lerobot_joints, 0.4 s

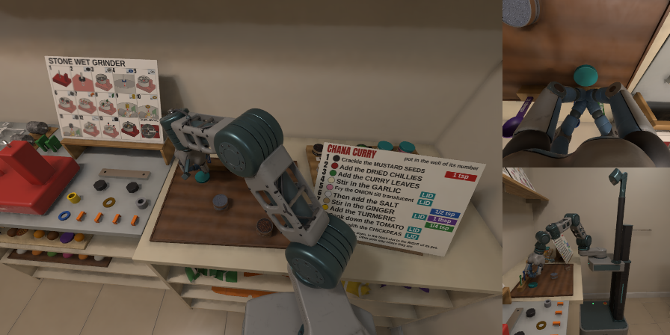R joints -16 -42 37 81 22 48 -10, 571 414 946, 32 2 -95, 62 75 22, 4, tips 0 -12 154, 10 0 153, 0 11 154, -10 0 153. Torso joints 596. Base. Head 5 48. Camera 19 170 1567, 67 6 -74, 9 -100 0
{"j1.pos": -15.5, "j2.pos": -41.7, "j3.pos": 37.0, "j4.pos": 81.3, "j5.pos": 22.3, "j6.pos": 48.1, "j7.pos": -10.5, "grip.pos": 2, "thumb_x.pos": 0.0, "thumb_y.pos": -11.9, "thumb_z.pos": 153.9, "index_x.pos": 9.8, "index_y.pos": 0.0, "index_z.pos": 153.1, "middle_x.pos": 0.0, "middle_y.pos": 10.8, "middle_z.pos": 153.7, "ring_x.pos": -9.8, "ring_y.pos": 0.0, "ring_z.pos": 153.3, "t1.pos": 596.1, "forward.pos": 0.0, "left.pos": 0.0, "turn_left.pos": 0.0, "pan.pos": 5.1, "tilt.pos": 48.0}

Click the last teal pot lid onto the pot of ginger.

{"j1.pos": -15.7, "j2.pos": -41.6, "j3.pos": 37.4, "j4.pos": 81.5, "j5.pos": 23.9, "j6.pos": 46.7, "j7.pos": -8.8, "grip.pos": 8, "thumb_x.pos": 0.0, "thumb_y.pos": -17.8, "thumb_z.pos": 157.6, "index_x.pos": 17.7, "index_y.pos": 0.0, "index_z.pos": 156.8, "middle_x.pos": 0.0, "middle_y.pos": 17.5, "middle_z.pos": 157.2, "ring_x.pos": -17.5, "ring_y.pos": 0.0, "ring_z.pos": 157.3, "t1.pos": 596.1, "forward.pos": 0.0, "left.pos": 0.0, "turn_left.pos": 0.0, "pan.pos": 5.0, "tilt.pos": 47.9}
